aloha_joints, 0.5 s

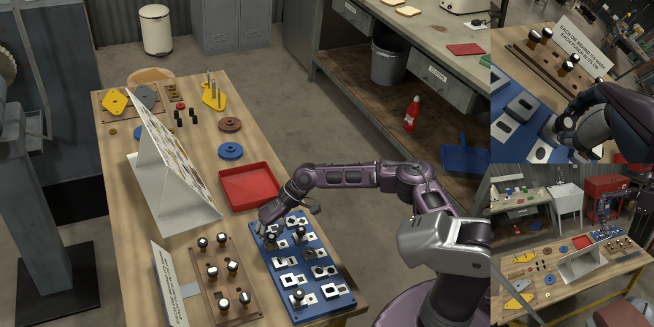R joints 89 37 -104 78 120 -47 -46, 553 -81 885, -2 1 -100, 27 96 0, 22, tips 13 21 104, 20 57 105, 5 55 105, -8 35 48, -18 35 43. Torso joints 628. Base. Camera -82 446 1843, 63 -43 -65, -57 -83 1
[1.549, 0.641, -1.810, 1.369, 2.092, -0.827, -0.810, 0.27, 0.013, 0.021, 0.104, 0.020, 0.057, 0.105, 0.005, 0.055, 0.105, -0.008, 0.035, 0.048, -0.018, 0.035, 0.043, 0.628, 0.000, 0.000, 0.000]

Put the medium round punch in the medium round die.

[1.539, 0.636, -1.808, 1.360, 2.090, -0.823, -0.816, 0.09, 0.014, 0.030, 0.102, 0.019, 0.051, 0.104, 0.005, 0.051, 0.104, -0.008, 0.036, 0.047, -0.018, 0.034, 0.044, 0.628, 0.000, 0.000, 0.000]
